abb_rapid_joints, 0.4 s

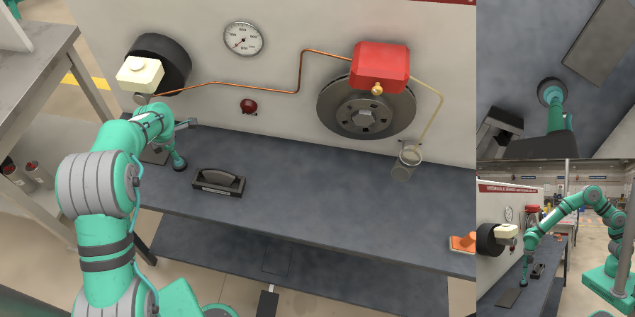R joints -64 21 19 92 -10 41 -126, 330 546 811, 10 20 -97, 2 98 20, 0. Torso joints 473. Camera 242 -151 1799, 22 51 -83, 86 -50 -8
MoveAbsJ [-63.6,21.2,18.9,91.7,-10.3,40.9,-125.5], vmax, fine, tool0;
g_MoveTo 0.0;
Set_torso [472.7];

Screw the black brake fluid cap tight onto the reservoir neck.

MoveAbsJ [-63.6,17.3,18.0,93.9,-11.3,43.7,-126.1], vmax, fine, tool0;
